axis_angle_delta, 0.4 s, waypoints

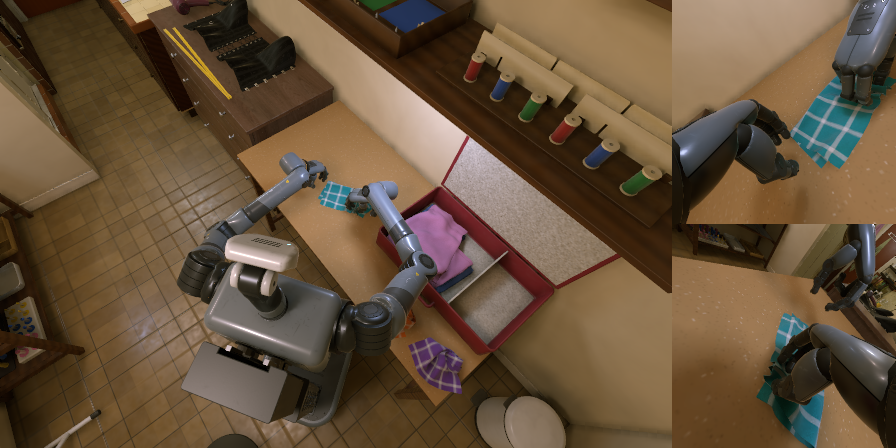R 629 -47 17, 1 0 -100, 18 98 0, 22, tips 17 29 123, 26 71 124, 6 64 124, -13 41 60. L 665 137 85, -1 -1 -100, -91 42 0, 35, tips 17 -21 124, 26 -72 124, 6 -72 124, -13 -41 67. Base. Camera -77 -187 1218, 45 15 -88, 32 -95 0

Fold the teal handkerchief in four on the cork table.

right position: 0.0 -0.1 -0.3; rotation: -0.75 0.64 -0.17 0.1; gripper: 6.8; thumb: -0.1 -2.6 0.1; index: 0.2 2.1 0.1; middle: 0.0 2.6 0.1; ring: 0.0 -0.1 0.7
left position: 0.0 0.0 0.0; gripper: 3.5; thumb: 0.0 0.0 0.0; index: 0.0 0.0 0.0; middle: 0.0 0.0 0.0; ring: 0.0 0.0 0.0
base: 0.0 0.0 0.0
